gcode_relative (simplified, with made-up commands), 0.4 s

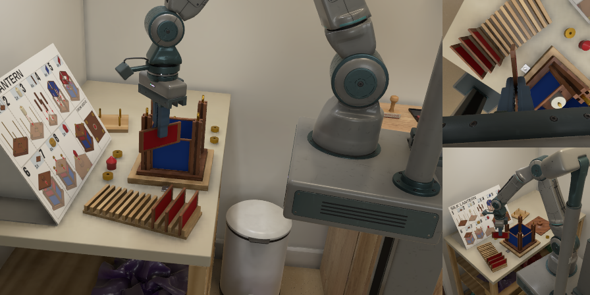R 456 123 176, 1 1 -100, 79 -61 0, 4. Base. Camera 171 1045 619, 14 -89 -44, -98 -20 8

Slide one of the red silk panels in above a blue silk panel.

G91 G1 X0.4 Y-67.3 Z55.9 A0.2 B-0.3 C-31.5 S0.0
